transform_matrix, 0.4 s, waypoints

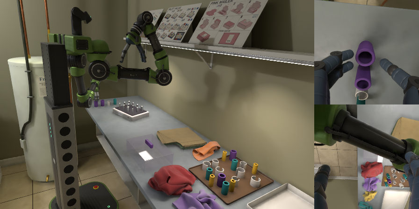R 233 -343 1449, 0 0 -100, 100 0 0, 126, tips 0 -75 146, 12 74 147, -12 74 147. L 371 611 931, 0 0 -100, 14 99 0, 45, tips 0 32 145, 12 -31 147, -12 -31 147. Base. Camera -396 -1380 1590, 59 74 -32, 79 -61 5
right matrix: 0.000 1.000 -0.004 0.233 1.000 0.000 0.000 -0.343 0.000 -0.004 -1.000 1.449; gripper: 0.126; thumb: 0.000 -0.075 0.146; index: 0.012 0.074 0.147; middle: -0.012 0.074 0.147
left matrix: -0.990 0.139 0.001 0.371 0.139 0.990 -0.001 0.611 -0.001 -0.001 -1.000 0.931; gripper: 0.045; thumb: 0.000 0.032 0.145; index: 0.012 -0.031 0.147; middle: -0.012 -0.031 0.147
base: 0.000 0.000 0.000

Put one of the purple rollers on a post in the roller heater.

right matrix: 0.000 1.000 -0.003 0.233 1.000 0.000 0.000 -0.343 0.000 -0.003 -1.000 1.449
left matrix: -0.990 0.140 -0.002 0.368 0.140 0.990 0.002 0.610 0.002 0.002 -1.000 0.911; gripper: 0.038; thumb: 0.000 0.027 0.145; index: 0.012 -0.026 0.147; middle: -0.012 -0.026 0.147
